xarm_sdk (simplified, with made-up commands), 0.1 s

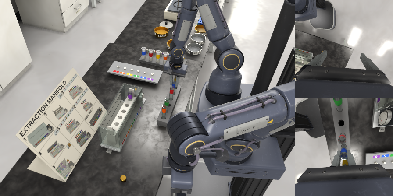R 278 -295 111, 0 0 -100, 97 -25 0, 18. L 281 449 432, 0 0 -100, 0 100 0, 110. Base. Camera 334 807 1115, 5 -70 -71, -100 -8 0
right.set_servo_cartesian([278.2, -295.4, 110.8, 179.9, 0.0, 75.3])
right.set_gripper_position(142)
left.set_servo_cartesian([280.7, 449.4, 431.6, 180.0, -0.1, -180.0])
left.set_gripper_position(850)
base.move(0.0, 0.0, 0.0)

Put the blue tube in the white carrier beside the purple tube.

right.set_servo_cartesian([278.1, -295.3, 117.1, 179.9, 0.0, 75.3])
right.set_gripper_position(3)
left.set_servo_cartesian([280.8, 449.4, 431.6, 180.0, -0.1, -180.0])
base.move(0.1, 0.2, 0.0)
